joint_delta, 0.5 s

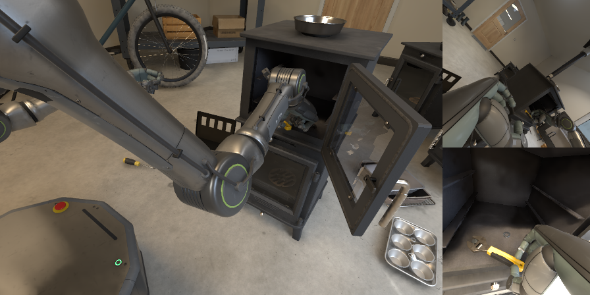R joints 25 21 84 13 -68 41, 752 -362 505, 15 28 -95, 88 -48 0, 6, tips 22 37 129, 22 67 130, 8 53 75, -12 51 66, -26 50 61. L joints 5 4 96 86 -52 14, 580 72 602, 0 -100 0, -100 0 1, 19, tips 20 -30 128, 20 -82 130, 7 -51 88, -12 -48 78, -26 -47 71. Torso joints 462. Camera 55 -580 921, 66 46 -59, 59 -81 3

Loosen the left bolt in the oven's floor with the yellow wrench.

R509512479535514463494t501520489i503482488m500500500r500500500l501499501 L500500500500500500501t500500500i500500500m500500500r500500499l500500499
